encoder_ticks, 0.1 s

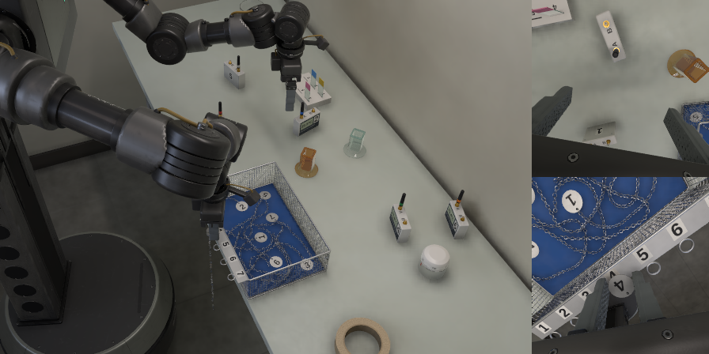R joints 87 33 -125 111 -56 -15 -10, 429 -257 874, 0 0 -100, -11 -99 0, 29. L joints 41 -10 -6 70 -11 -112 21, 628 124 946, 0 0 -100, 0 -100 0, 110. Torso joints 844. Base. Camera 435 -1095 1956, 8 67 -74, 100 -9 3
3034,2425,624,3307,1412,1879,1938,29,2515,1931,1983,2840,1926,775,2287,110,844,0,0,2048

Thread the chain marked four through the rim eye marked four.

3032,2425,623,3305,1413,1879,1936,44,2515,1931,1983,2840,1926,775,2287,110,844,0,0,2048
